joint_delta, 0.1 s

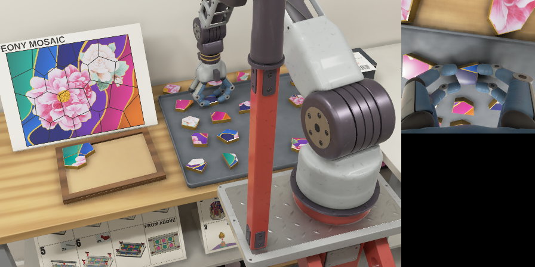R joints -9 56 92 0 32 91, 820 92 12, 0 0 -100, 14 -99 0, 32, tips 19 -25 130, 18 23 130, -18 21 130, -18 -22 131. Torso joints 516. Base. Camera -400 414 903, 76 -17 -63, -25 -97 -4

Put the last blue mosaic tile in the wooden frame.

R500494505500499500485t500504499i500494498m500494498r500506497 B500500500
